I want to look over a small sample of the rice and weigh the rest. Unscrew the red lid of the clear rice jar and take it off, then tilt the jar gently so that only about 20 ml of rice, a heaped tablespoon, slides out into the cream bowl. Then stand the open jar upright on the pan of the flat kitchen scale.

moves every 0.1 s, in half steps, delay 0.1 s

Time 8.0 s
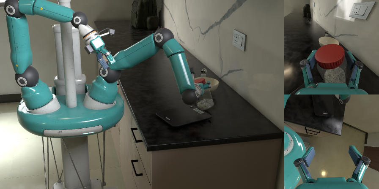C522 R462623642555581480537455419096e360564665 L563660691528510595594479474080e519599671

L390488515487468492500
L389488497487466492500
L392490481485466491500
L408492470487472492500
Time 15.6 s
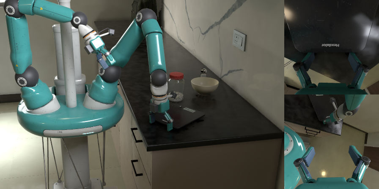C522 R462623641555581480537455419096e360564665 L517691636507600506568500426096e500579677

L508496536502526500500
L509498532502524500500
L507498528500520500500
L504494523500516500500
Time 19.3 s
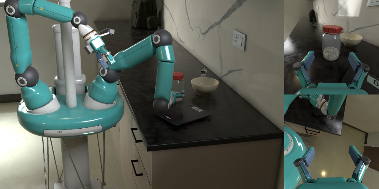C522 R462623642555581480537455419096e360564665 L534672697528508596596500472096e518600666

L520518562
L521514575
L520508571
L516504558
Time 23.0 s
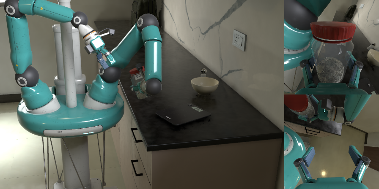C522 R462623642555581480537455419096e360564665 L494657677476531592590471533081e501583668

L458488401480470486500
L461486398480470486500
L465486398480474488500
R502500500 L468488403482476489500
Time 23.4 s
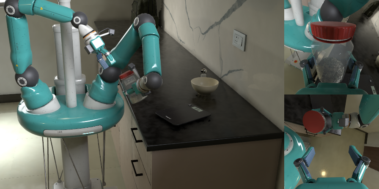C522 R462623642555581480537455419096e360564665 L485655656462547580577469556081e498582665

R506508499 L474490418485480491500
R513518496 L482490440489486494500
R515524495 L492494466
R515522497
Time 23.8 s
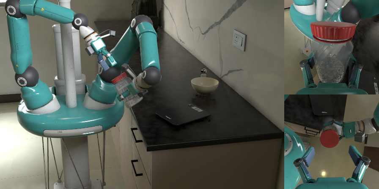C522 R463625641555581480537455419096e361564665 L479653639455558568567471569081e495583661

R509512497 L498498500
hold
hold
hold
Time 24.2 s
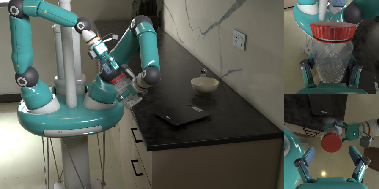C522 R465629640555581480537455419096e364565664 L479653637454558567566471569081e495583660

R509510497500498500500
R519522495498496500500
R521528494496496501500
R519526495496496501500
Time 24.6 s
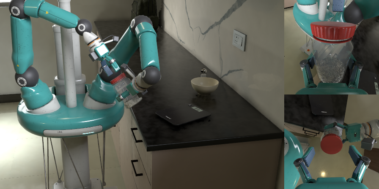C522 R467631640556581481538455419096e366565663 L479653637455558567566471569081e495583660

R511514498
hold
hold
R500498500500500500460
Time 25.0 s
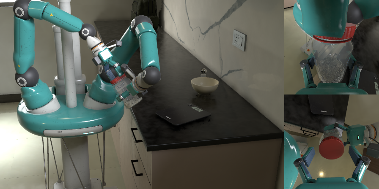C522 R470635639555581480540453421096e370565662 L479653637455558567566471569081e495583660

R500498500500500500460
R500498500500500500460
R500498502500500500460
R500498502500500500460
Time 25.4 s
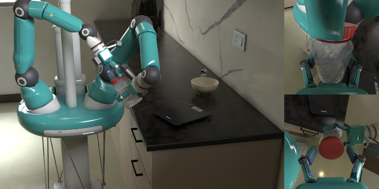C522 R470635639555581480540454421079e370565662 L479653637455558567566471569081e495583660

R500498502500500500460
R500496500500500500490
R500496500500500500490
R500498500498496500490
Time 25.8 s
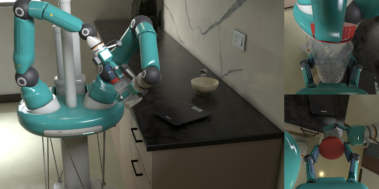C522 R470635639555581480540454421070e370565662 L479653637454558567566471569081e495583660

R500498502487482504500
R500496502474462510500
R500496502454432516500 L502496502504506499500
R497500504441412522500
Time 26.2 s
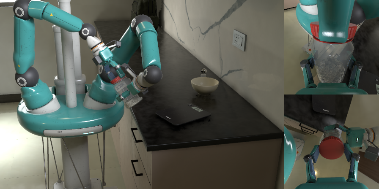C522 R470635638555581480553448433070e370565662 L479653637452559564564473572080e496583661

R497500504435402523500
R497498504435402525500
R498498502437408523500
R498498502439410522500 L500498500
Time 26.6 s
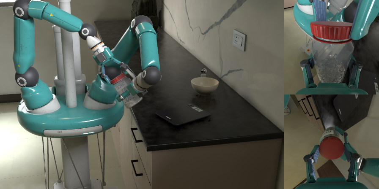C522 R470635639555581480583445509070e370565662 L479653637455558568566471569080e495583660

R500498502441410522500
R500496502439410522500
R500496502439410522500
R500496502439412522500
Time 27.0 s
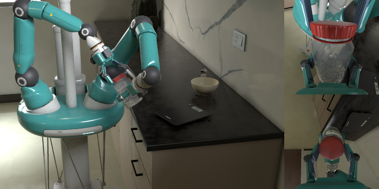C522 R469635639555581480559478578070e370565662 L479653637455558568566471569080e495583660

R500496502439412522500
R499498504439410522500
R499498504439410522500
R500496502439410522500
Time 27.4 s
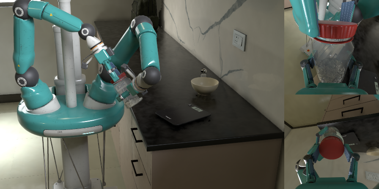C522 R469635639555581480499525597070e370565662 L479653637455558568567472569080e495583660

R502496502441410522500
R501496504441410522500
R499498504439410522500
R499498504439410522500
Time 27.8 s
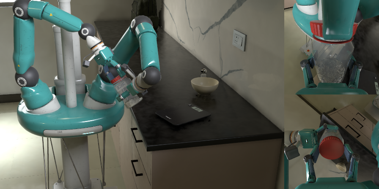C522 R469634638555581480438556555070e370565662 L479653637455558568567472569080e495583660

R499498504439410522500
R499498504439410522500
R499496504439410522500
R497496506441412522500
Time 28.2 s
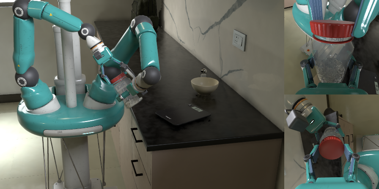C522 R469634638556581480417552479070e370565662 L479653637455558568567472569080e495583660

R497494506441412522500
R495494505441414522500
R495494505452428518500
R497496504465448512500
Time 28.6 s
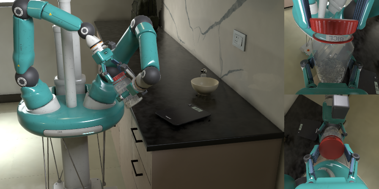C522 R469633639556581480446517418070e369565663 L479653637455558568567471569080e495583660

R500498502483472507500
R500498502493490503500
hold
hold
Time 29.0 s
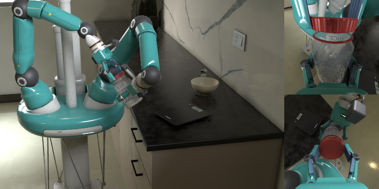C522 R469633639556581480461504408070e369565663 L479653637455558568567471569080e495583660

R491486505
R482472509
R476464510
R476462510 L501496504
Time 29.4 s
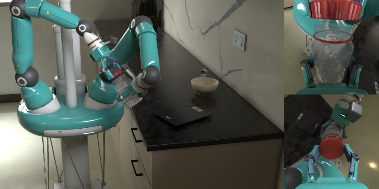C522 R466630640556581480461504408070e366565663 L479653637455558568566471569080e495583660

R478466508 L517498521500504498500
R483470507 L535500543503512496500
R489482506 L553500566507518497500
L563500578509524495500
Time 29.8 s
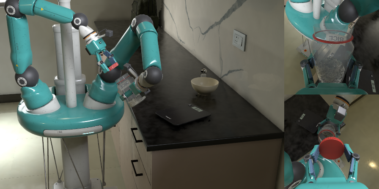C522 R462623642556581480461504408070e360564665 L484653643459558571570469565080e496583662

L570500585509528494500
L572500588510530492500
L572500588512530490500
L574502586512532490500
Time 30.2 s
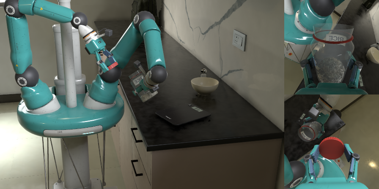C522 R462623642556581480461504408070e359564665 L499654662477553581579462548080e498580670

L577502583512534490500
L579500581512534490500
R500496500 L582500577510534488500
L587500574511534486500
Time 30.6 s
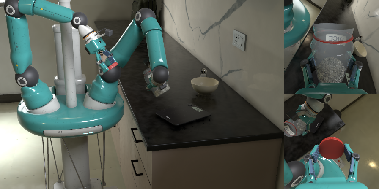C522 R462623642556581480461504408070e360564665 L515655680500547589585453524080e499578677

L589500570513536486500
L592500567513536486500
L593500561511534486500
L596500557509534485500
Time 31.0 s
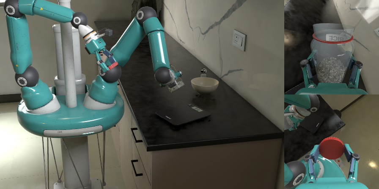C522 R462623642556581480461504408070e360564665 L535656695527537589583444499080e500577683

L598500554509534485500
L601500550511532484500
L602502546511532484500
L604502543509532483500
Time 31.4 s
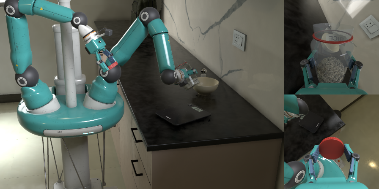C522 R462623642556581480461504408070e360564665 L556656706550526583573437476080e504579688

L605500541507530485500
L603500540507528485500
L601500540509526485500
L597500537507524485500
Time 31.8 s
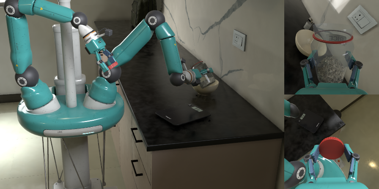C522 R462623642556581480461504408070e359564665 L578657716568515571559431458080e510583692

L582500531504520489500
L559498523503514492500
L530498511503508494500
hold
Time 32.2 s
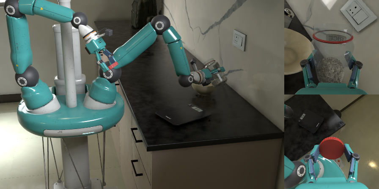C522 R462623642556581480461504408070e360564665 L593657722577507563548429448080e517589697

L502496500
L500496500498500500500
hold
hold
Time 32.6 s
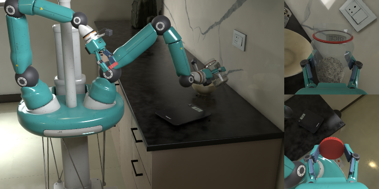C522 R462623642556581480461504408070e360564665 L594657722578507562548429448080e517590697

hold
hold
hold
hold
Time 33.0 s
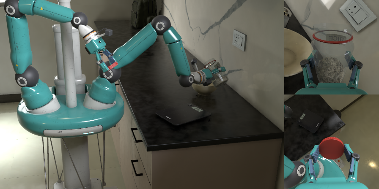C522 R462623642556581480461504408070e360564665 L594657722578507562548429448079e517590697

L502496500496500497500
L504496501491500492500
L508496499484500485500
L511496498477502480500
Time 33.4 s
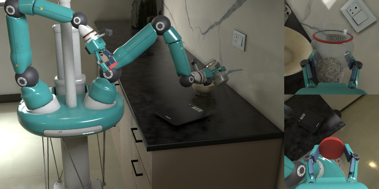C522 R462623642556581480461504408070e360564665 L594657722578506562545425451080e517590697

L512496500476502477500
L512494502475500479500
L512492502475500479500
L514492502476500477500
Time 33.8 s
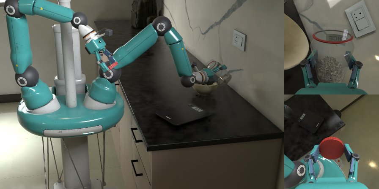C522 R462623642556581480461504408070e360564665 L597657722579505561531411466080e518591697

L514492502476500477500
L511492504477500480500
L508492503477500480500
L505494505475500479500
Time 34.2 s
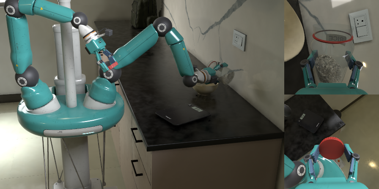C522 R462623642556581480461504408070e360564665 L600656722580503560516403483080e519591698

L503496507476500477500
L499496506476500477500
L495498507475500479500
L492496509477500480500
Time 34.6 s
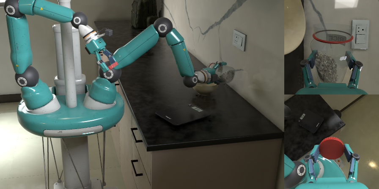C522 R462623642556581480461504408070e360564665 L600655724580500560500400501080e519592698

L492496509478500478500
L492496511476500477500
L490496510475500479500
L488492512475500479500
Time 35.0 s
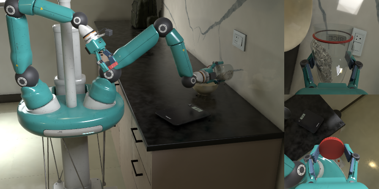C522 R462623642556581480461504408070e360564665 L599655726580498560484403519080e520592699

L488488512476498477500
L489486514476498477500
L487486514477500480500
L488488512481500482500
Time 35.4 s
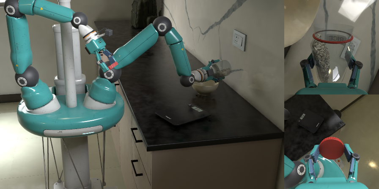C522 R462623642556581480461504408070e360564665 L596653728580496560468412536080e519591700

L497496504496500497500
L510504492516500515500
L515510484524500523500
L513510484526500523500
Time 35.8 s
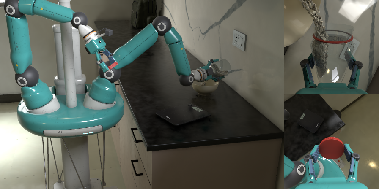C522 R462623642556581480461504408070e360564665 L596654728580497560470411534080e518591700

L511506486526500523500
L510502488526500523500
L510500490526500525500
L508498489526500525500
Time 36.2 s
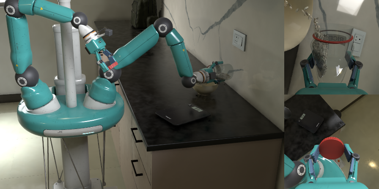C522 R462623642556581480461504408070e360564665 L599655725580499560487402516080e520592699

L508496491526502523500
L505496493524502523500
L501498494524500523500
L497498493526500523500
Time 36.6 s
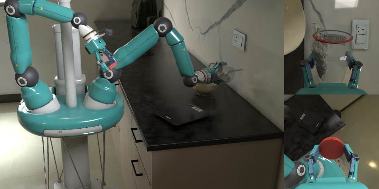C522 R462623642556581480461504408070e360564665 L600655723580501560504400496080e519592698

L495500495526500523500
L490502496526500523500
L488504498526500523500
L486504498526500523500
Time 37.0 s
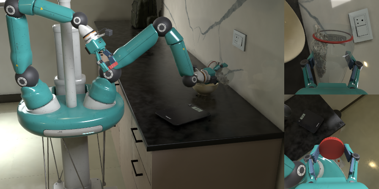C522 R462623642556581480461504408070e360564665 L599656722580503560522405477080e519591698

L486502500526500523500
L486502502526500523500
L485500503524500523500
L487498504524498523500
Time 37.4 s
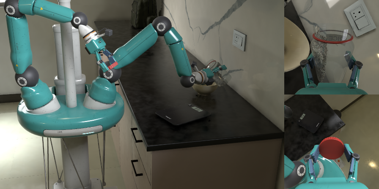C522 R462623642556581480461504408070e360564665 L596657722579505561537417459080e518591697

L491498505521498520500
L495498503516500515500
hold
hold
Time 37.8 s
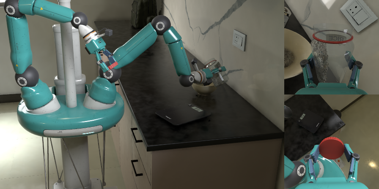C522 R462623642556581480461504408070e360564665 L594657723578507562548429448080e517590697

hold
hold
hold
hold
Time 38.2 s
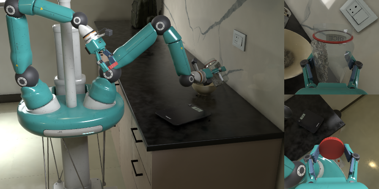C522 R462623642556581480461504408070e360564665 L594657723578507562547429448080e517590697

hold
hold
hold
hold
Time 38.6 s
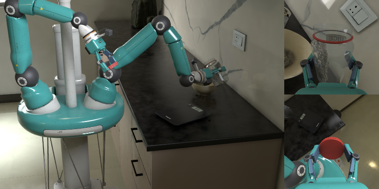C522 R462623642556581480461504408070e360564665 L594657723578507562547429448080e517590697

hold
hold
hold
L490496476508502503500
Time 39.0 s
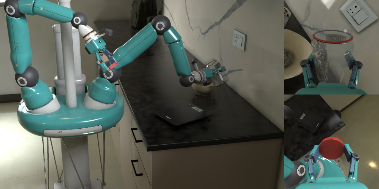C522 R462623642556581480461504408070e360564665 L594657723578507562547429448079e517590697

L483496446513504506500
L473496420518506511500
L468496405524508514500
L463496400530508515500
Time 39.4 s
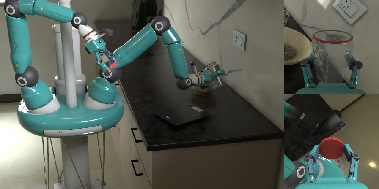C522 R462623642556581480461504408070e360564665 L590657710580505560550438439080e517589693

L457496399531510518500
L450496402531510520500
L441496406531512520500
L434496413529512519500
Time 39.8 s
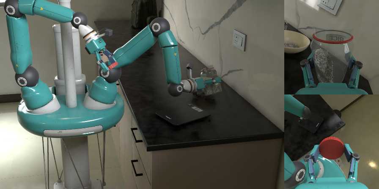C522 R462623642555581480461504408070e360564665 L580657688583504555552460424080e515590683

L424496422529512521500
L414496432529512521500
L406498443527510519500
L405502451523510518500
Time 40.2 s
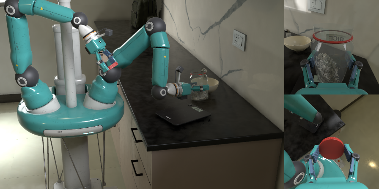C522 R462623642555581480461504408070e360564665 L563657672588506548548486414080e510588674

L410508456520508516500
L429518467510504510500
L453526480
L479518492
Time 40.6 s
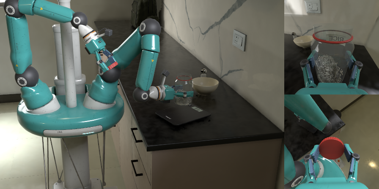C522 R462623642556581480461504408070e360564665 L546660663589509544545500410080e504587664

L494506499
R500498502 L500498500500500500500
hold
hold
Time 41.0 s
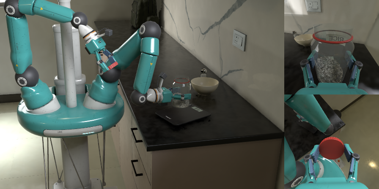C522 R462623642556581480461504408070e360564665 L544662663589508545545500411080e504589660

hold
hold
hold
hold
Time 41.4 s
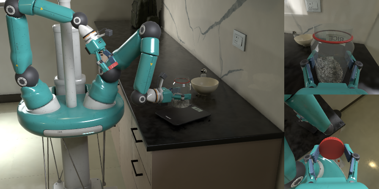C522 R462623642556581480461504408070e360564665 L544662663589508545545500411080e504589660

hold
hold
hold
hold
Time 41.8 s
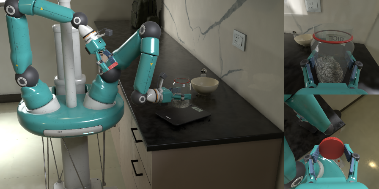C522 R462623642556581480461504408070e360564665 L544662663589509545545500411079e504589660

hold
hold
L500518502
L500538502
